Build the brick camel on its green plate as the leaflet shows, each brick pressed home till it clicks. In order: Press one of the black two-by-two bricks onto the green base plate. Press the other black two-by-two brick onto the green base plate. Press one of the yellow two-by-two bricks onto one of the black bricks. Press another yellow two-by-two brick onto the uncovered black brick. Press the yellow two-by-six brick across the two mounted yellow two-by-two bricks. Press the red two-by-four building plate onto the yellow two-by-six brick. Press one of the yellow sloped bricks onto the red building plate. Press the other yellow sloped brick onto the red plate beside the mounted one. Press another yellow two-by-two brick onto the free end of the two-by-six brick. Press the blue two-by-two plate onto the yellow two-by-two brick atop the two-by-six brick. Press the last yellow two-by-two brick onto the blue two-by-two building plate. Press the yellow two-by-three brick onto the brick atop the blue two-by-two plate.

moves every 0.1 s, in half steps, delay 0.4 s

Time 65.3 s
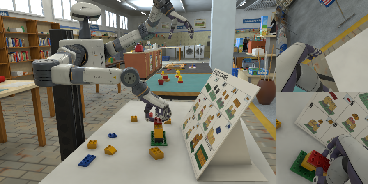C512 R513577464500600504600500496016t518525607i517567608m506545563r490543556l478542551e407522464 L555491564500600500403500526096t515512623i521394624m504394625r487393622l472396602e512479644

R500510500
hold
hold
R500506500
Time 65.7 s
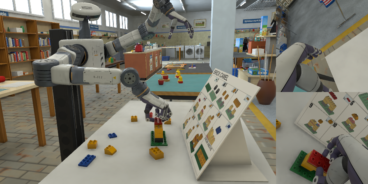C512 R513577464501600504600499495016t517525607i517567608m506545563r490543556l478542551e407522464 L555491564500600500403500526096t515512623i521394624m504394625r487393622l472396602e512479644

R500504500t500508497i501491496
R500502500t500503499i500497499
R500500500t500499500i500501500
Rt500496500i500503500
R500496500t500495500i500504500
R500486500
R500478500500498500500t500505500i500494500m500499512r500497510l501497508
R500480500500490500500t500511500i500494500e503490499
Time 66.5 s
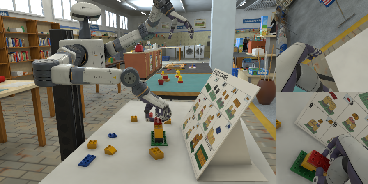C512 R513577464500600504600500495017t517524607i517568608m506545563r490543556l478542551e407522464 L555491564500600500403500526096t515512623i521394624m504394625r487393622l472396602e512479644

R500486500500480500500i500494499
R503492499498470499500t500502499i501496499
R502498501498464499500
R500500500498462499500t500499500i500498500
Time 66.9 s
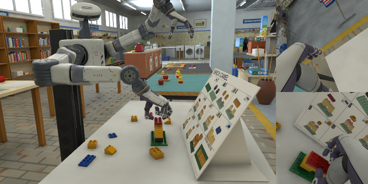C512 R513574464500600504600500496017t517523607i517567608m506543569r490540561l479539556e407521464 L555491564500600500403500526096t515512623i521394624m504394625r487393622l472396602e512479644

R500502500498462499500t500502500
R500500500498462499500t500501500
R502500501498462499500t500502499i500496499m500500499r500500499l500501500
R502502501498462499500t500502500i500499500m500499500r500500501
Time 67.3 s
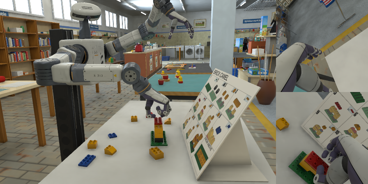C512 R513573464500600503599500517010t517528606i518563608m506544574r490540566l479539559e408521464 L555491564500600500403500526096t515512623i521394624m504394625r487393622l472396602e512479644

R500502500498462499500t500503499i500497499m500500499r500501500
R500502500498464499500t500501500i500502500m500500501r500500501
R500502500498468499500
R500506500498478499500t500499501
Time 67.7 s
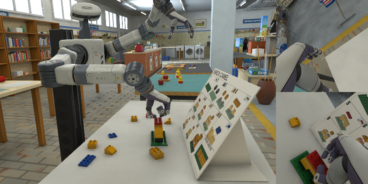C512 R513573464500600501590500543007t517531606i518561607m506544574r490540565l479539559e412523465 L555491564500600500403500526096t515512623i521394624m504394625r487393622l472396602e512479644

R500512500499488502500
R500516500
R500516500
R498518499
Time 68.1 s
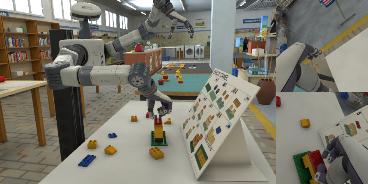C512 R513573464500600500577500563006t517532606i518562607m506543574r490540566l478539559e417525465 L555491564500600500403500526096t515512623i521394624m504394625r487393622l472396602e512479644

R499522497
R499528497i499500502
R498534499t500500501i499501502
R499538497499500502500t501503500i500498500m500500499r500500499
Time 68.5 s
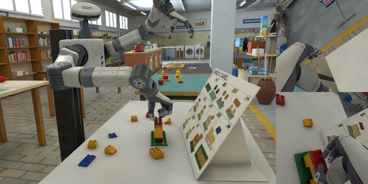C512 R513575464500600500575500566006t517532606i518562607m506543575r490540566l478539559e419526466 L555491564500600500403500526096t515512623i521394624m504394625r487393622l472396602e512479644

R499538497t501505499i501496499m500500497r500500497l500500497
R499540497t501506499i501495499l501500497
R497540497t501505500i501495500m500500497r500500497
Rm500500497r500500497l501501498
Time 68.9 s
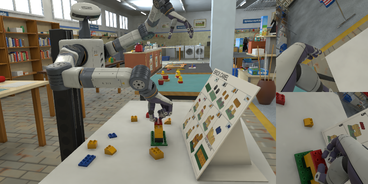C512 R513576464501600500575499566005t517533605i518562606m506543575r490540566l478539559e419526466 L554491565500600500403500526096t515512623i521394624m504394625r487393622l472396602e512479644

Rt500500502i499499503m500500497l501501498
Rt500498503m500500497r500500497l500500498
Rt500496503i499501504m500500497l500500498
Rt500495504i499502505m500500497r500501497l500500498
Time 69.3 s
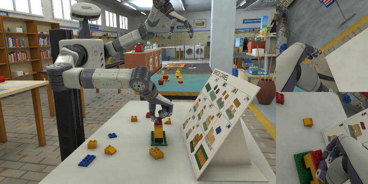C512 R514577464502600500575499566000t518539601i519558602m506543571r490540563l479540556e420527466 L554491565500600500403500526096t515512623i521394624m504394625r487393622l472396602e512479644

R494534494t500494504m500501498r500501499l500501499
R494528494i499503505m500501500r500502500l500500501
R492522493m500500502r500501502e496494499
R492512493t500494504i499504505m500499504r500500503l501499503
R494496494
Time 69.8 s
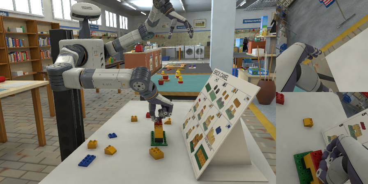C512 R514577465502600500575499566000t518540601i519557602m506544566r490540559l479540553e420527466 L554491565500600500403500526096t515512623i521394624m504394625r487393622l472396602e512479644

R495482496m500500503r500500502l500499502
R499466497t500498502m500500502r500500502l500500502
R500456500t500498501i500501501m500500505r500499503l500500504
R500460500m500500502r500499503l500500502
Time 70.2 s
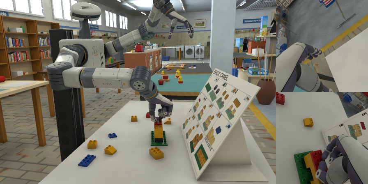C512 R514576464501600500575500566000t518538603i519558604m506544568r490541561l479540555e419526466 L555491565500600500403500526096t515512623i521394624m504394625r487393622l472396602e513478644

R500474500m500500502r500500502l500500501
R500488500l500500501
Rm500500501r500500501
hold
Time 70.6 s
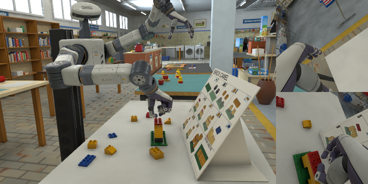C512 R513571464500600500575500566004t518533606i518561608m506543572r490541564l479539558e419524466 L555491564500600500403500526096t515512623i521394624m504394625r487393622l472396602e513478644

hold
Rt500499502i499502502m500500501
Rt500493509i499510511m499501512
Rt501477517i500525517m498511532
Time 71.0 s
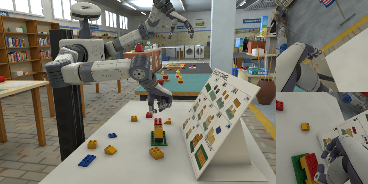C512 R513567464500600500575500566006t518532606i518562608m506543574r490540566l478539560e419523465 L555491564500600500403500526096t515512623i521394624m504394625r487393622l472396602e513478644

Rt499465515i504536513m498540546
Rt498467507i506530504m501559536
Rm502550516
Ri503505498m502522501
Rt499496499m501508499
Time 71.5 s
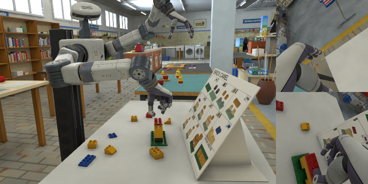C512 R513567464500600500575500566034t518516621i517582624m505548599r490540566l478539560e419523465 L555491564500600500403500526096t515512623i521394624m504394625r487393622l472396602e513478644

hold
Rt499507501i500498500m500494500
R504500508500496500500t500512501i500491500m500488500
R507500517500492500500t500514501m500488500
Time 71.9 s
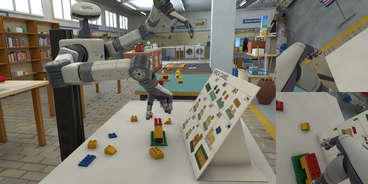C512 R513567464500600500575500566096t516490624i523603625m506603625r490540566l478539560e419523465 L555491564500600500403500526096t515512623i521394624m504394625r487393622l472396602e513478644

R514500534500484500500i501494498m500488500
R519500551500476500500i501493499m500488500
R525502565500470500500t500504498i500489499m500488500
R529502571500466500500t500509499i500488500m500490500
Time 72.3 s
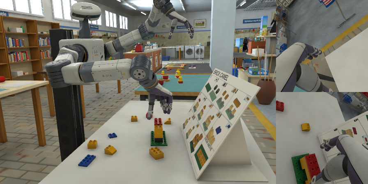C512 R514567465500600500574500567084t515496624i523594627m506596625r490540566l478539560e419523466 L555491564500600500403500526096t515512623i521394624m504394625r487393622l472396602e513478644

R530504573502464501500t500511500i500494500m500495500e554506516
R530508575502464501500t500505500i500495500m500497500
R528518575500464500500t500504500i500497500
R528526573500466500500t500504500
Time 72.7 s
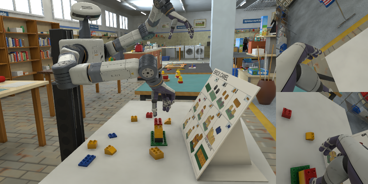C512 R518567475500600500561500579061t515506624i524583625m506581625r490540566l478539560e425525467 L555491564500600500403500526096t515512623i521394624m504394625r487393622l472396602e513478644

R526532568500468500500t500503500m500498500l501500499
R524532561500470500500t500508499i499496500m500495499r500500498l501500498
R518524548500478500500t500503500i500499500m500499500r499500500l500500499
R512516534500486500500t500499500i500501500m500502500l500500501
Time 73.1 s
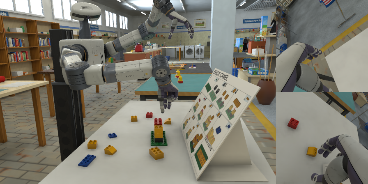C512 R524570491500600500539500592048t515514624i524577625m506577625r490540566l478539560e436527471 L555491564500600500403500526096t515512623i521394624m504394625r487393622l472396602e512478644

R506508515500492500500r500500501
hold
hold
hold
